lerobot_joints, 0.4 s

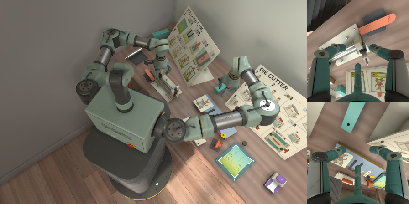R joints 107 57 -112 97 -111 97 -52, 497 -367 130, 0 0 -100, -51 -86 0, 66, tips 0 -41 146, 36 21 147, -35 20 147. L joints 89 21 -91 103 -126 108 112, 466 45 101, 0 0 -100, 43 90 0, 66, tips 0 41 147, 35 -20 147, -36 -20 147. Torso joints 328. Base. Camera -246 -273 1110, 43 23 -87, 45 -89 -1
{"right_j1.pos": 107.3, "right_j2.pos": 57.2, "right_j3.pos": -112.4, "right_j4.pos": 96.8, "right_j5.pos": -111.3, "right_j6.pos": 97.2, "right_j7.pos": -51.7, "right_grip.pos": 46, "right_thumb_x.pos": 0.0, "right_thumb_y.pos": -40.7, "right_thumb_z.pos": 146.4, "right_index_x.pos": 35.7, "right_index_y.pos": 20.5, "right_index_z.pos": 146.7, "right_middle_x.pos": -35.4, "right_middle_y.pos": 20.2, "right_middle_z.pos": 146.8, "left_j1.pos": 89.1, "left_j2.pos": 20.6, "left_j3.pos": -91.1, "left_j4.pos": 102.5, "left_j5.pos": -125.7, "left_j6.pos": 107.9, "left_j7.pos": 112.2, "left_grip.pos": 46, "left_thumb_x.pos": 0.0, "left_thumb_y.pos": 40.9, "left_thumb_z.pos": 146.7, "left_index_x.pos": 35.3, "left_index_y.pos": -20.5, "left_index_z.pos": 146.5, "left_middle_x.pos": -35.7, "left_middle_y.pos": -20.2, "left_middle_z.pos": 146.8, "t1.pos": 328.3, "forward.pos": 0.0, "left.pos": 0.0, "turn_left.pos": 0.0}

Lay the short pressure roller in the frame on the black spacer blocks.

{"right_j1.pos": 107.3, "right_j2.pos": 57.2, "right_j3.pos": -112.4, "right_j4.pos": 96.8, "right_j5.pos": -111.3, "right_j6.pos": 97.3, "right_j7.pos": -51.7, "right_grip.pos": 46, "right_thumb_x.pos": 0.0, "right_thumb_y.pos": -40.8, "right_thumb_z.pos": 146.4, "right_index_x.pos": 35.8, "right_index_y.pos": 20.5, "right_index_z.pos": 146.7, "right_middle_x.pos": -35.4, "right_middle_y.pos": 21.0, "right_middle_z.pos": 146.7, "left_j1.pos": 94.5, "left_j2.pos": 23.9, "left_j3.pos": -90.1, "left_j4.pos": 101.3, "left_j5.pos": -121.6, "left_j6.pos": 111.0, "left_j7.pos": 106.1, "left_grip.pos": 47, "left_thumb_x.pos": 0.0, "left_thumb_y.pos": 41.3, "left_thumb_z.pos": 146.8, "left_index_x.pos": 36.2, "left_index_y.pos": -20.5, "left_index_z.pos": 146.5, "left_middle_x.pos": -36.1, "left_middle_y.pos": -20.3, "left_middle_z.pos": 146.8, "t1.pos": 328.4, "forward.pos": 0.2, "left.pos": 0.2, "turn_left.pos": 0.0}
